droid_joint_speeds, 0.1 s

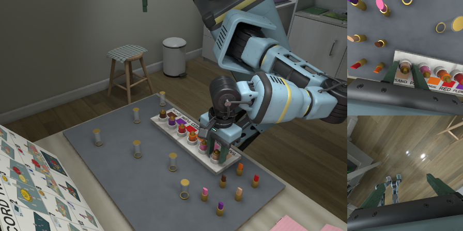R joints 8 125 39 110 123 -88 38, 438 -345 246, 0 0 -100, 0 -100 0, 110. L joints -43 55 82 127 86 -99 38, 221 557 57, 0 -1 -100, 57 -82 0, 38. Torso joints 336. Base. Camera 384 1123 614, -5 -81 -59, -100 6 0

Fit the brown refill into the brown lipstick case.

[0.00, 0.00, 0.00, 0.00, 0.00, 0.00, 0.00, 0.00, 0.05, 0.04, 0.28, 0.00, 0.18, -0.27, 0.04, 0.65, 0.000, 0.000, 0.000, 0.00]
